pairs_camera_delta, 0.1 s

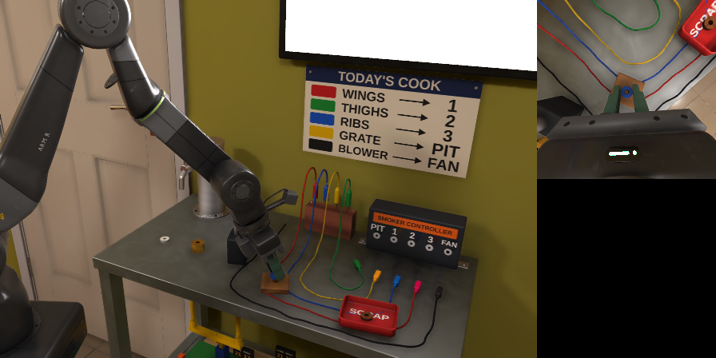R 16 189 998, 34 79 50, 40 36 -84, 21. Camera 596, 1 -92 -38

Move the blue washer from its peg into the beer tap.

position x=-2 y=-22 z=-5 rotation rx=+0.0 ry=-0.5 rz=-0.2 grip=-5
